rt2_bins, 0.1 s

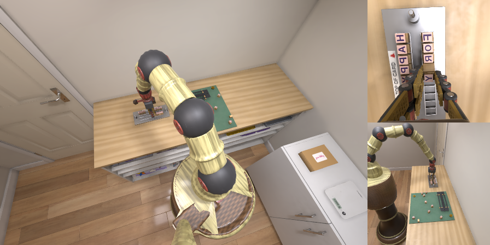R 652 -42 43, -3 1 -100, -93 37 4, 21. Base. Camera 32 151 1015, 38 -30 -88, -62 -79 0

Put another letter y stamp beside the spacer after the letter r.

0 128 128 128 128 128 128 185 128 128 128
